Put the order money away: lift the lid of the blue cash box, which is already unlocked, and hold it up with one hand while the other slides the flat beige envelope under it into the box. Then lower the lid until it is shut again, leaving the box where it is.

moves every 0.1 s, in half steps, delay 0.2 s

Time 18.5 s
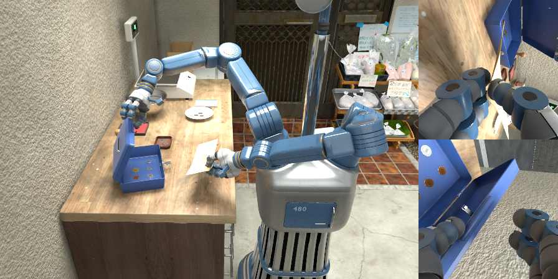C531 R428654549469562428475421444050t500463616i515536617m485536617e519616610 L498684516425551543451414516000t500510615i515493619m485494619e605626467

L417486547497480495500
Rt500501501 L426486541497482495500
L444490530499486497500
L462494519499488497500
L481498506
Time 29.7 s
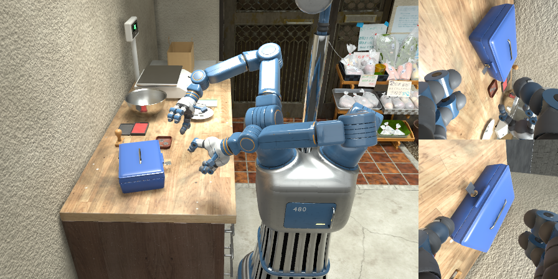C531 R468673575461558428473418449075t500451616i515548617m485548617e563619617 L490673512424554536447416513055t500540616i515462617m485462618e602623469

done
